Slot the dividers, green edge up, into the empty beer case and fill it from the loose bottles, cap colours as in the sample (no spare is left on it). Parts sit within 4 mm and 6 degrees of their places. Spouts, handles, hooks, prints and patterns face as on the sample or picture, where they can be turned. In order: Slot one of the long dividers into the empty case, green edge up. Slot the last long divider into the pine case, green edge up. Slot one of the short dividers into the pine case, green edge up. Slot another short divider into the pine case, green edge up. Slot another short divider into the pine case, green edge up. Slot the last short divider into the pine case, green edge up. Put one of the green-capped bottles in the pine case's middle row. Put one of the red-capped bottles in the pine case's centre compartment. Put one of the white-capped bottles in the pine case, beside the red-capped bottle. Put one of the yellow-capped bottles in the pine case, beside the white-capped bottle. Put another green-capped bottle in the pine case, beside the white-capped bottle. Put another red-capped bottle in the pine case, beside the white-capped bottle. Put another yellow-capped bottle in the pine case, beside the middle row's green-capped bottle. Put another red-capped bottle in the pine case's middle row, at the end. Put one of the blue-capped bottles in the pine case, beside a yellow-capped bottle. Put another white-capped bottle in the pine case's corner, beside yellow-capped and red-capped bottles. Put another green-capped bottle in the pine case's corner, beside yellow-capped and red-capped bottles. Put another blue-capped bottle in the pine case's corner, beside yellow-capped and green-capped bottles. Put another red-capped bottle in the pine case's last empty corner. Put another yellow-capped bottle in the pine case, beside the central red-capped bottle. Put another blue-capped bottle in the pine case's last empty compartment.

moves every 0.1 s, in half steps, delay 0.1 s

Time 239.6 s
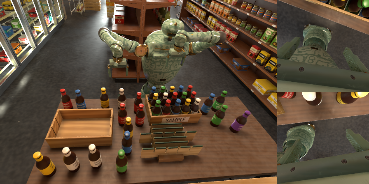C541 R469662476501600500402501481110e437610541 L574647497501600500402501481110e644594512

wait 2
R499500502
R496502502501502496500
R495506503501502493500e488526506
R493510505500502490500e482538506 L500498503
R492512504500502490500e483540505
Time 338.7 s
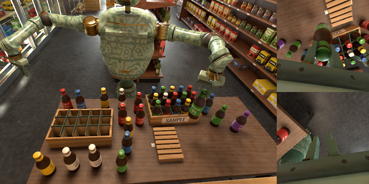C541 R313659463500600501408499539020e342585525 L584627391500600500413500549029e602580460

B508467433
B508466430
R500498503 B508468432
B508471438
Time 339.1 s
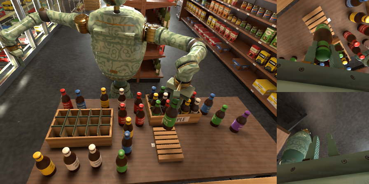C541 R289660495501600501418500557020e332585550 L541626370500600500424500565029e573580435

B507475448
B505481461
B503488476
B502495490
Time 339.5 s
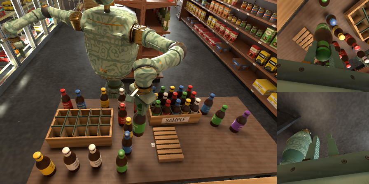C541 R276661524501600501428500569020e327585572 L504626361501600500436501577029e547580419

hold
hold
L502496501
hold
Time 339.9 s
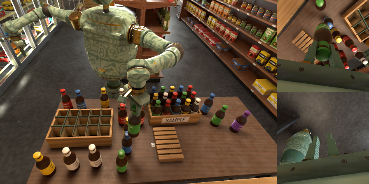C541 R275660527501600501429500571020e327585574 L501626360500600500437500578029e544580417

hold
hold
hold
L477500510500492500500
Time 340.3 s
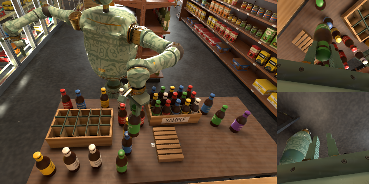C541 R275660527501600501429500571020e327585574 L500626360501600500437500578029e544580417

L448502520500482500500
L424506529500474500500
L410508534500468500500
L403510536500464500500
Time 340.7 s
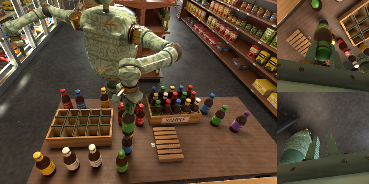C541 R275660527501600501429500571020e327585574 L491628364501600500428501569029e541579415

L403510536500464500500
L403510536502466501500
L405512537502466501500
L405512537500464500500
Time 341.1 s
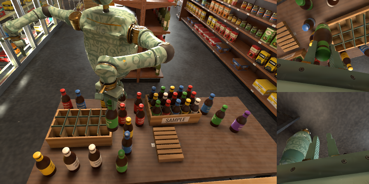C541 R275660527501600501429500571020e327585574 L469631371501600500412501548029e529577411

L405510537500464500500
L403508536500464500500
L403510536500464500500
L403510536500466500500
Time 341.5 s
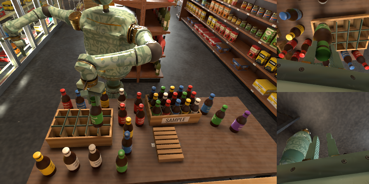C541 R275660527501600501429500571020e327585574 L446635379501600500402501518029e509575407

L403510536500466500500
L403510536499464502500
L405510537499464502500
L405510537500464500500
